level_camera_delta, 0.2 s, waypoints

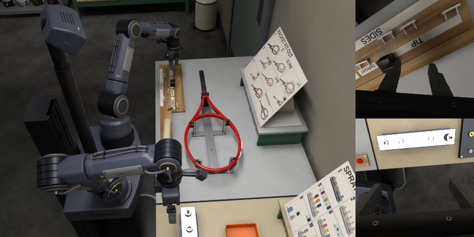R -43 885 513, 0 100 0, 5 0 -100, 110. L -53 1141 1525, 0 100 0, 52 0 85, 44. Base. Camera 1231, -2 72 70, 100 3 0

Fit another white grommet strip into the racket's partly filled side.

R500500500500500500500 L449532592500448500500 B500500500
